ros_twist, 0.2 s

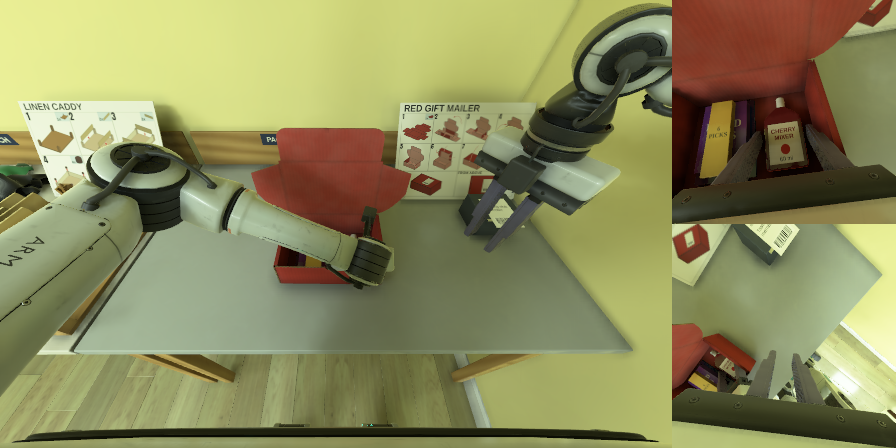R 394 -256 223, -1 0 -100, -86 -50 1, 30. L 485 -50 23, 57 -1 -82, -2 -100 0, 81. Base. Head 0 48. Camera 149 0 527, 67 0 -74, 0 -100 0

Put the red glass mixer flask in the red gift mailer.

right_twist: {linear: {x: 0.092, y: 0.055, z: 0.091}, angular: {x: 0.00, y: 0.02, z: -0.37}}
right_gripper: {position: 0.030}
left_twist: {linear: {x: 0.000, y: 0.001, z: 0.115}, angular: {x: 0.00, y: 0.00, z: 0.00}}
left_gripper: {position: 0.081}
cmd_vel: {linear: {x: 0.000, y: 0.000}, angular: {z: 0.00}}
head: {pan: 0.00, tilt: 0.00}
